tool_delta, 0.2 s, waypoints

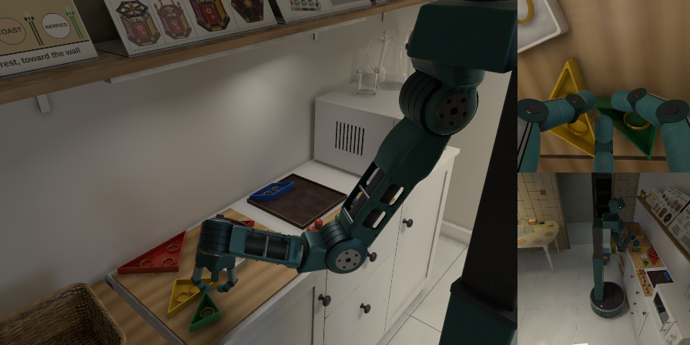R -136 705 762, -13 98 15, 3 16 -99, 18, tips 0 -17 152, 15 9 152, -15 9 152. Base. Camera 1568, -2 47 88, 100 4 0

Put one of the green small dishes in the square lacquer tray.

R495518499499500500499i500500500m500500500
